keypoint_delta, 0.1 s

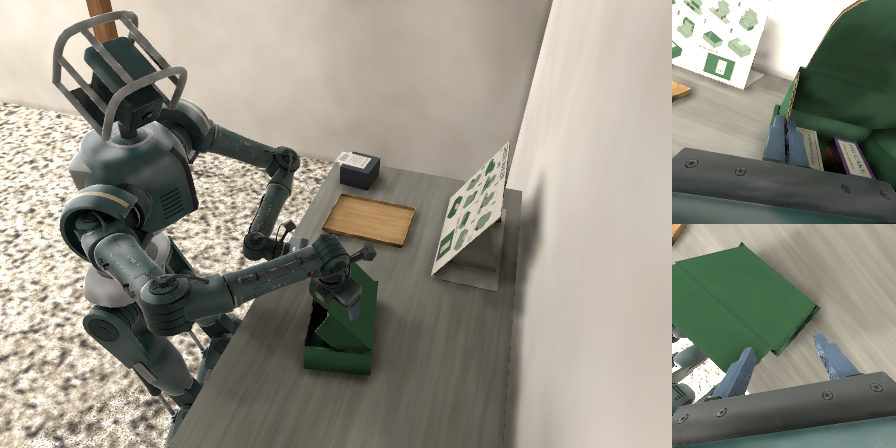R 27 889 855, 12 94 32, 71 14 -69, 75. L 8 1004 1099, 97 22 -10, -10 -3 -99, 2. Base. Camera 1136, 1 62 79, 100 -2 0

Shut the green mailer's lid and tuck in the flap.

R534498531420470521505508535 L501499500500504505499504496 B500500500
